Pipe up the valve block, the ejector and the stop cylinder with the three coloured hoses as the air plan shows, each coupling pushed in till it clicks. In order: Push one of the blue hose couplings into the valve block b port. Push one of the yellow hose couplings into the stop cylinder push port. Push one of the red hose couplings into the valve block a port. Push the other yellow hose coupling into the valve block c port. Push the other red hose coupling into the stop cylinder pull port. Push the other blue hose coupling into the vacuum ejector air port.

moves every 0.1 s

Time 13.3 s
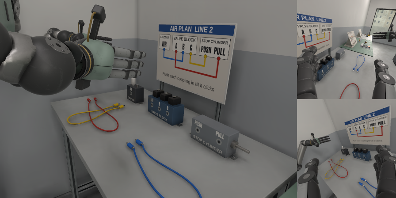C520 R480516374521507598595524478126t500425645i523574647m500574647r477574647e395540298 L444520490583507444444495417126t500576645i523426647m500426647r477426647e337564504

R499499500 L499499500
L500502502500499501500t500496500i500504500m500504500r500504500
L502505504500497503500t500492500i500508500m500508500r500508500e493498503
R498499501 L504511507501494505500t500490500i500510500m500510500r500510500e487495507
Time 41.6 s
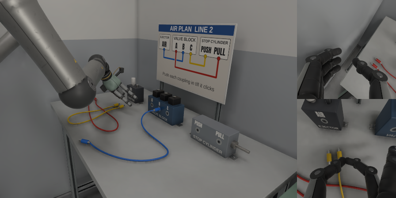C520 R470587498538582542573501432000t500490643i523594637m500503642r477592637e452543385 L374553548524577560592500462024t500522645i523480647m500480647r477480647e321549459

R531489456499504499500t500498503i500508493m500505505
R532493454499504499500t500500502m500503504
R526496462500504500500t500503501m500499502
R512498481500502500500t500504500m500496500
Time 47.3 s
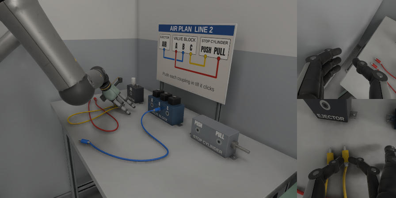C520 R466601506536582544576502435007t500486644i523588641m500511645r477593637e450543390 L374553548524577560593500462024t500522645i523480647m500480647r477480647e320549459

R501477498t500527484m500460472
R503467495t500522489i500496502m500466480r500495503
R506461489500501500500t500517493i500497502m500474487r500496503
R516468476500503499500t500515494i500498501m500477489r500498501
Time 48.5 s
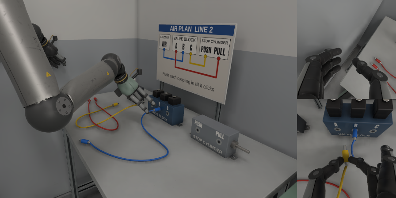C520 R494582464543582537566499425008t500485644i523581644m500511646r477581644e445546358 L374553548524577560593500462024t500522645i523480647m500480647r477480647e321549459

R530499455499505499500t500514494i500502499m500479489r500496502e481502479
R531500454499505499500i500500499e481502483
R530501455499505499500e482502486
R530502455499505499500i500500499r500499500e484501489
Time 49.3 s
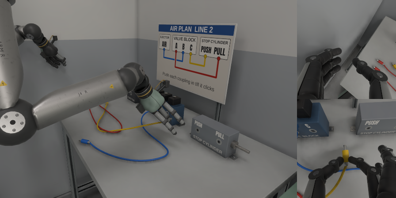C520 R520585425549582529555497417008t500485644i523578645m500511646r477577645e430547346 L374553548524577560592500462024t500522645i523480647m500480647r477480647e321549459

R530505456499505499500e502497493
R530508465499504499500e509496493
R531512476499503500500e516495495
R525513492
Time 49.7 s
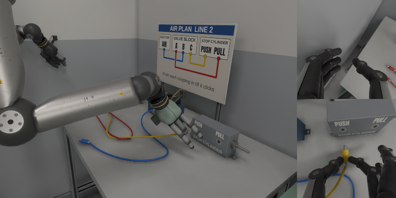C520 R534589412551582526551496414008t500485644i523578645m500511646r477577645e434546344 L374553548524576560593500462024t500522645i523480647m500480647r477480647e321549459

R517512503t500516493m500477488
R508507506t500519491m500472485
Rm500473485
R498498500500500499500t500515493m500478489
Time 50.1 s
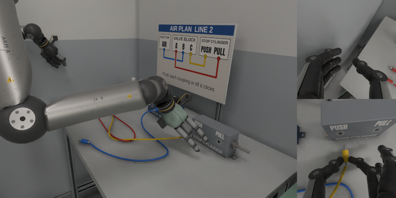C520 R537592414551582525551495414008t500485644i523578645m500511646r477577645e438545345 L374553548524577560593500462024t500522645i523480647m500480647r477480647e321549459

R498498499t500514494m500479490
hold
hold
hold
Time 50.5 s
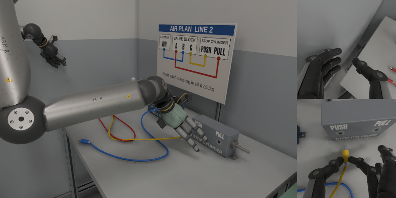C520 R537592414551582525551495414008t500485644i523578645m500511646r477577645e438545344 L374553548524577560592500462024t500522645i523480647m500480647r477480647e321549459

hold
hold
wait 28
R502499504
R506498509500500501500
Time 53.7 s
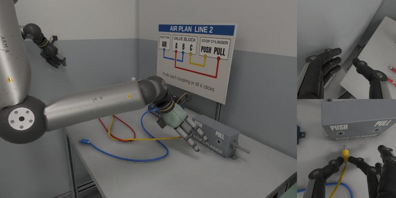C520 R537592415551582525551495414008t500485644i523578645m500511646r477577645e438545345 L374553548524577560593500462024t500522645i523480647m500480647r477480647e321549459

R507498511
R507498510499500500500
R506499507
R505499505
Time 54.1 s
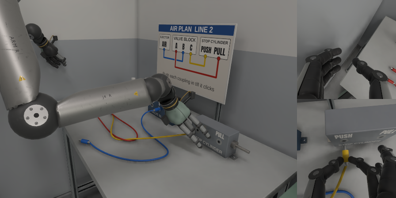C520 R541592419550583525551495414008t500485644i523578645m500511646r477577645e442545349 L374553548524577560593500462024t500522645i523480647m500480647r477480647e321549459

R505499504
R505498504
R505499504
R505499504
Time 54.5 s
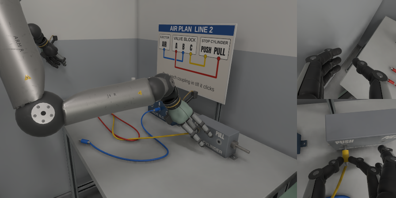C520 R543592421550583525551495414008t500485644i523578645m500511646r477577645e445545351 L374553548524577560593500462024t500522645i523480647m500480647r477480647e321549459

R505498503
R505498503t500518492m500475487
R506498504t500521489m500470483
R505499504t500524487m500466479
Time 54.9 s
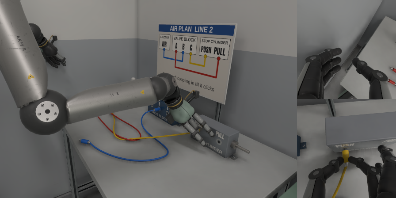C520 R545592422550583524551494414008t500485644i523578645m500511646r477577645e446544353 L374553548524576560592500462024t500522645i523480647m500480647r477480647e321549459

R505498504501500500500t500526485m500462475
R506498504t500528483m500459471e508497502
R506498504t500529482m500457468e508497501
R507498504t500529483m500457469e506498502
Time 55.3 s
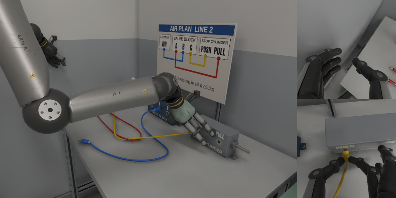C520 R545592422550583524551495414007t500487643i523578645m500511646r477577645e448544353 L374553548525576560592500462024t500522645i523480647m500480647r477480647e321549459

R507499505
R507498505m500457468
R506499504
R506499504
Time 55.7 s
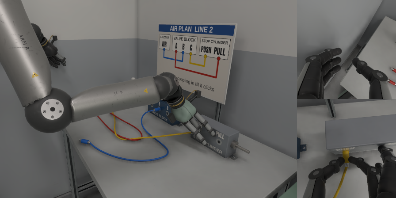C520 R546592423550583524550495414007t500487643i523578645m500511646r477577645e448544354 L374553548525576560592500462024t500522645i523480647m500480647r477480647e321549459

hold
hold
R503499502
R500498500
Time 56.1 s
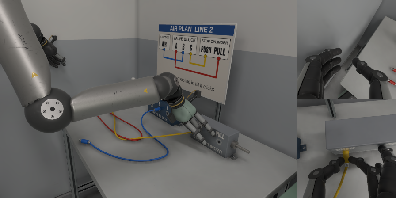C520 R546592423550583524550495414007t500487643i523578645m500511646r477577645e448544354 L374553548525576560592500462024t500522645i523480647m500480647r477480647e321549459

R498499499
R497499499
R497499499
hold
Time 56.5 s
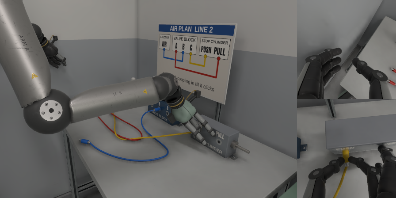C520 R546592423550583525551495414007t500487643i523578645m500511646r477577645e447544353 L374553548524577560593500462024t500522645i523480647m500480647r477480647e321549459

hold
R498499500t500515493m500475487
R499499500t500501500m500499500
Rt500499500m500501500
R499497500
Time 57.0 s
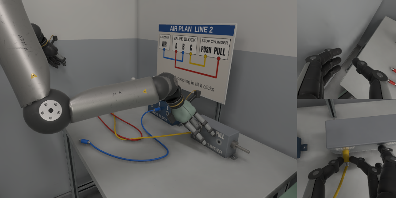C520 R546592423550583525551495414011t500485644i523578645m500514647r477577645e447544353 L374553548524577560593500462024t500522645i523480647m500480647r477480647e321549459

R497491498t500500499
R492484497500499500500t500499499m500500499
R480482503500495500500t500495500i500505498m500505500r500505498
R469484512500490500500t500494501i500513493m500507500r500513493
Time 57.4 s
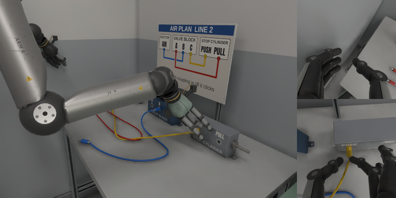C520 R540586424549583528555495417015t500483643i523580644m500516646r477580644e444546354 L374553548524577560593500462024t500522645i523480647m500480647r477480647e321549459

R461490522500485501500i500514492m500506501r500514492e487506507
R457496530500482501500t500496501i500513492r500516490
R456500533500481501500i500512492r500512492
R455501534501480501500t500498501i500510493r500510493
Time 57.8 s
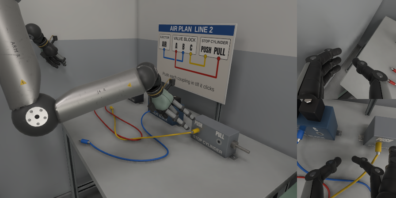C520 R522585437539583539575496434023t500479644i523597634m500520647r477597634e438548357 L374553548524577560593500462024t500522645i523480647m500480647r477480647e321549459

R456500533501480501500i500507494r500506495e495503511
R456500533501480501500e498502511
R457500533501481502500i500502498r500502498e500502514
R458501534500481502500i500504496
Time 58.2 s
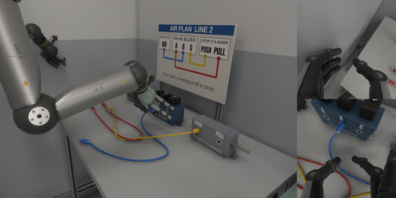C520 R503585452525583549591498459024t500478645i523599632m500520647r477602630e436549361 L374553548524577560593500462024t500522645i523480647m500480647r477480647e321549459

R459501534500481501500i500504496
R460500535501480501500
R460500535501480501500i500504496
R460500536501480501500i500504496
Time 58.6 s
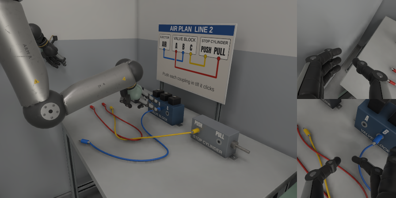C520 R486586468508583555599499487024t500478645i523599633m500520647r477602629e437550369 L374553548524577560593500462024t500522645i523480647m500480647r477480647e321549459

R460500538501480501500e514496522
R461500538501481501500e527491517
R463500537500481502500i500504496e529489519
R463500536500481502500e521489529
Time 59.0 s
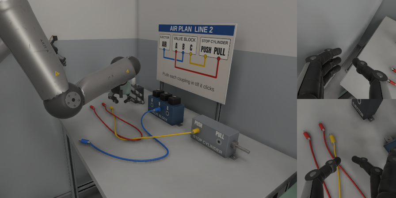C520 R469586485491583555599500516024t500478645i523598633m500520647r477602629e445547377 L374553548524576560593500462024t500522645i523480647m500480647r477480647e321549459

R463500538501480501500e519488532
R463500538501480501500i500504496e515487535
R466500536501482501500
R469499532501484501500
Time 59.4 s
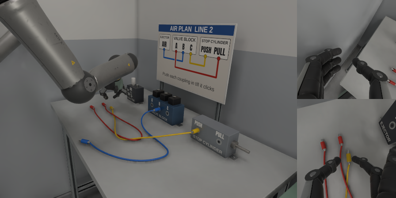C520 R454587501475583550590501543024t500478645i523598633m500520647r477602629e451542392 L374553548524577560593500462024t500522645i523480647m500480647r477480647e321549459

R476499523501488501500i500504496
R485499514500492500500
R493499506500496500500
Ri500506494
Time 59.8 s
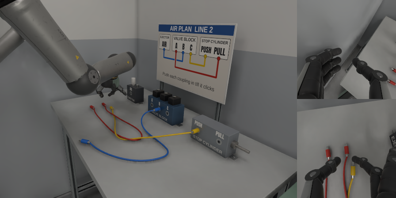C520 R448587507469582548585502552024t500478645i523598633m500520647r477602629e451539401 L374553548524577560593500462024t500522645i523480647m500480647r477480647e321549459

hold
hold
R495509505500501500500i500504496
R491520511500502500500
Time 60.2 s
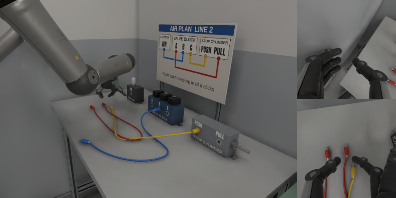C520 R447590508469582548586502551024t500478645i523599632m500520647r477602629e451539402 L374553548524577560593500462024t500522645i523480647m500480647r477480647e321549459

R490527513500502499500
R492527511501502499500
R495523506
R498516501i500504496
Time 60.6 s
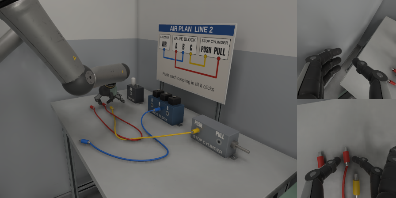C520 R444601513471582549587501550024t500478645i523598633m500520647r477602629e447540403 L374553548524577560593500462024t500522645i523480647m500480647r477480647e321549459

R500508498
R500502498
Ri500504496
hold
Rt500501500m500498500
R500500499t500505500m500495500
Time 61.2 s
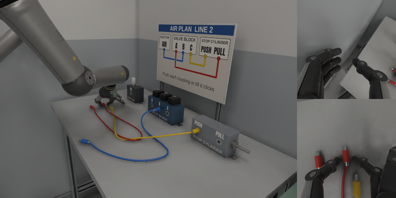C520 R444602512471582549587501549024t500478645i523598633m500520647r477602629e447540403 L374553548524577560593500462024t500522645i523480647m500480647r477480647e321549459

R500501499m500495500
Rm500495500
Rt500505500m500494500
Rm500495500
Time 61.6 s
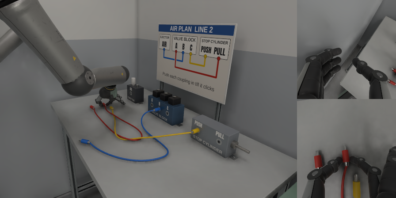C520 R444603512471582549587501549014t500483645i523598633m500514647r477602629e447540403 L374553548524577560593500462024t500522645i523480647m500480647r477480647e321549459

Rt500502500m500497500
Rt500509496i500503497m500484492r500498502
Rt500520490i500501500m500469482r500494505
R499497499t500528484i500497502m500459471
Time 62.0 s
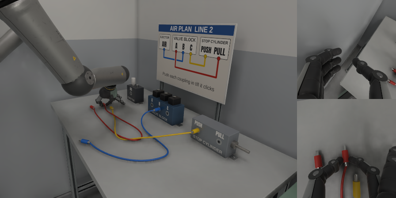C520 R444603512471582549587501549009t500484644i523597634m500511646r477601631e447540403 L374553548524577560593500462024t500522645i523480647m500480647r477480647e321549459

R499492499i500495504r500494505
R500485499t500528485i500494505m500460472r500494505
R500478498t500528484i500493505m500459471r500493505
R502466496500502500500i500495503m500459470r500493505
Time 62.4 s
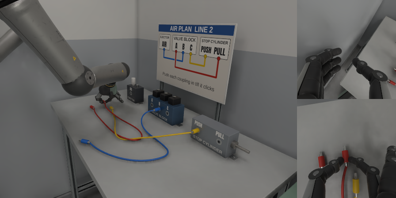C520 R444597512471582549587501549007t500486644i523592638m500511646r477593637e447540403 L374553548524577560593500462024t500522645i523480647m500480647r477480647e321549459

R503458494500505499500t500529483i500497502m500458469
R507460488499511498500t500530482i500496502m500457467r500495503
R510468483499516498500i500495503
R512475480499519498500i500496502
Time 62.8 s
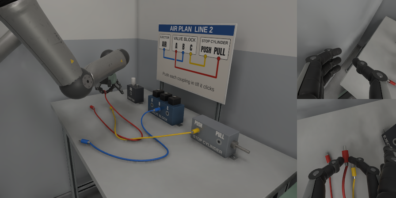C520 R448581508481583552593499536007t500486644i523586641m500511646r477587641e446542399 L374553548524577560592500462024t500522645i523480647m500480647r477480647e321549459

R511479480499519497500t500529483i500496502r500497502
R511482481499518497500
R511483481500518497500i500497502r500497501
R513485482500518497500i500497501r500499500
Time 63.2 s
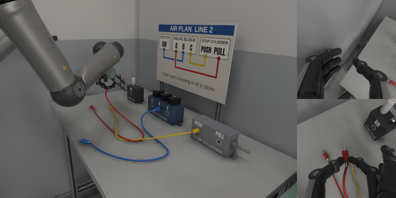C520 R453573500499584555600495509007t500486644i523582643m500511646r477584643e442545393 L374553548524577560593500462024t500522645i523480647m500480647r477480647e321549459

R513487483499519497500e485507494
R514491483499519497500r500497501e480508493
R515494483499519497500i500498501e487507485
R516498484499518497500e509501479
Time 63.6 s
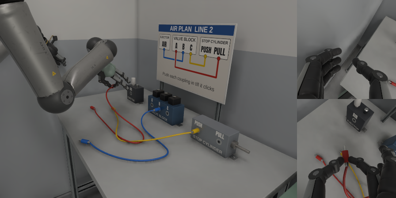C520 R459570493518584551598491481007t500486644i523580644m500511646r477581644e435549388 L374553548524577560593500462024t500522645i523480647m500480647r477480647e321549459

R517500485499518497500r500497501e528497478
R518504486500518497500e536492478
R519507487500518497500e537489479
R520512487500519497500e537486483
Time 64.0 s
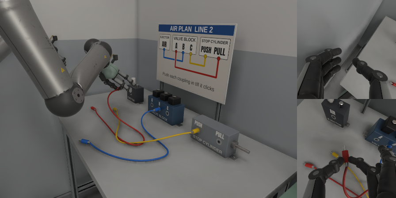C520 R468571487535583543588486455007t500486644i523578645m500511646r477578645e447546378 L374553548524577560592500462024t500522645i523480647m500480647r477480647e320549459

R520514487500519497500e537484489
R521516488499518497500e533483495
R521517489499518497500e527484500
R521518489500518497500e523486504
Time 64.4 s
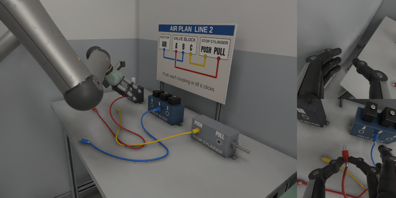C520 R477578482549582531572482433007t500486644i523578645m500511646r477578645e461539375 L374553548524577560593500462024t500522645i523480647m500480647r477480647e321549459

R523519490500518497500e518488507
R525520495500516497500e510491511
R525522499500513498500e504495515
R521519503500508498500
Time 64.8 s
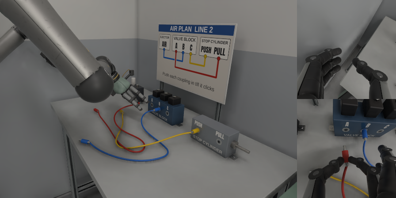C520 R489588479558580517553480418007t500486644i523578645m500511646r477578645e466535379 L374553548524577560593500462024t500522645i523480647m500480647r477480647e320549459

R516514507
R508507506500500500500
hold
R499499499
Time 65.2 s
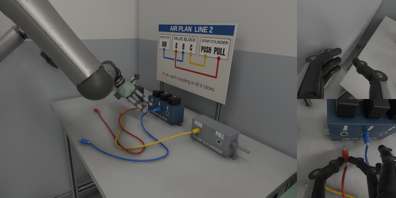C520 R493592481559579516551479416007t500486644i523578645m500511646r477578645e466535382 L374553548524577560592500462024t500522645i523480647m500480647r477480647e320549459

hold
hold
hold
hold
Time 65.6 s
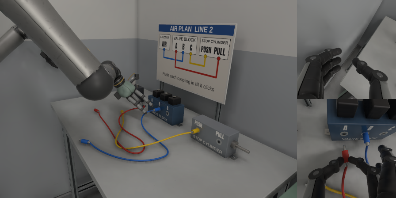C520 R493592481559579516551479416007t500486644i523578645m500511646r477578645e466535382 L374553548524577560593500462024t500522645i523480647m500480647r477480647e320549459

R504499502500501500500
R508500504500503500500
R509500506500503500500
R508499506500502500500
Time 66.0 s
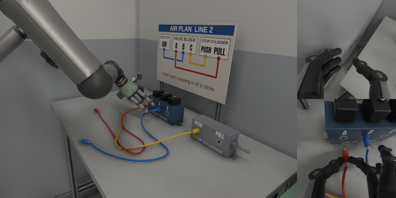C520 R497592483559579514548479415007t500486644i523578645m500511646r477578645e465535385 L374553548524577560593500462024t500522645i523480647m500480647r477480647e320549459

R508498505
R507499503
R506499503501500500500
R506499503
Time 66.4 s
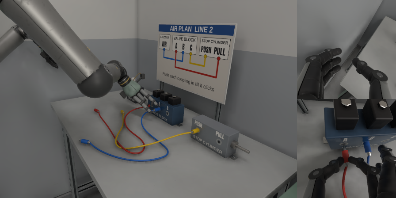C520 R500592485559579514547479414007t500486644i523578645m500511646r477578645e465535387 L374553548524577560593500462024t500522645i523480647m500480647r477480647e320549459

R506499504
R505499504
R505498503
R506498503
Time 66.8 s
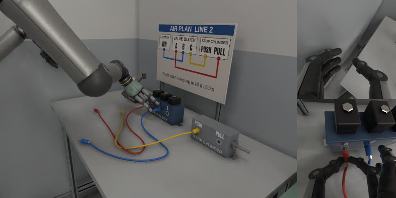C520 R502592486559579514547479414007t500486643i523578645m500511646r477578645e464535388 L374553548524576560593500462024t500522645i523480647m500480647r477480647e320549459

R507499504
R506499503
R507498503
R507498504
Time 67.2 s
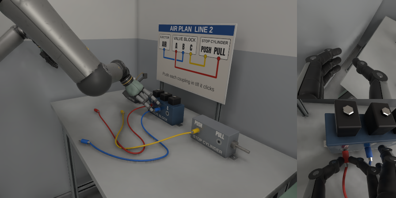C520 R503592487559579513547479414007t500486643i523578645m500511646r477578645e464535389 L374553548525576560593500462024t500522645i523480647m500480647r477480647e320549459

R508499504
R508499504
R509499504
R509499505
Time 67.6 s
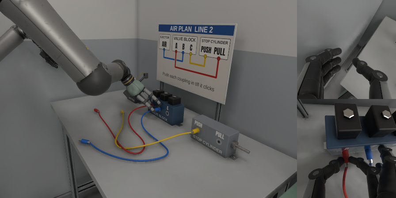C520 R504592488559580513547479414007t500487643i523578645m500511646r477578645e464535390 L374553548525576560593500462024t500522645i523480647m500480647r477480647e320549459

R507499504
hold
hold
R507499503
R504499501
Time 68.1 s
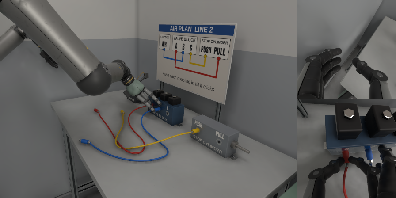C520 R504592488559580513547479415007t500487643i523578645m500511646r477578645e464535390 L374553548525576560592500462024t500522645i523480647m500480647r477480647e320549459

R501499499
R500499499
R499499498
R498499498
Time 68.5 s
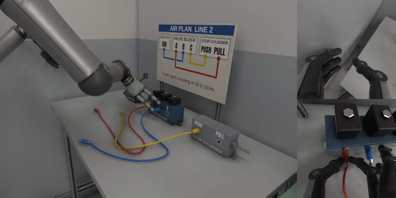C520 R503592487559579514547479414007t500486643i523578645m500511646r477578645e464535389 L374553548524577560593500462024t500522645i523480647m500480647r477480647e320549459

hold
hold
R499499499t500516493m500475487
R500499499t500501500m500499500
R501499500t500499500m500501500
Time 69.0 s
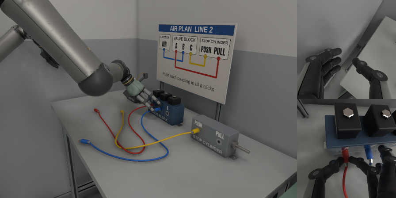C520 R503592487559579514547480414009t500486644i523578645m500512646r477578645e464535389 L374553548524577560593500462024t500522645i523480647m500480647r477480647e320549459

R501498500
R499493498t500500499
R495486495t500499499m500500499
R489483492500495501500t500495500i500502499m500504500r500502499
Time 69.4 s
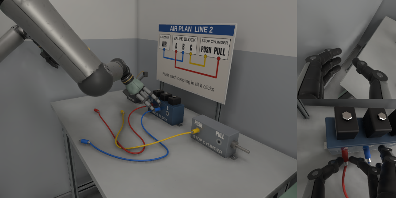C520 R503589487559579514547480414010t500485643i523578645m500513646r477578645e464535388 L374553548524577560593500462024t500522645i523480647m500480647r477480647e320549459

R484483490500490501500t500494501i500513493m500507500r500512494
R483489489500486502500i500518489r500517491
R484495491501483503500t500497501i500518488r500514492
R485499492501482503500t500498501i500512491r500513491e485512476
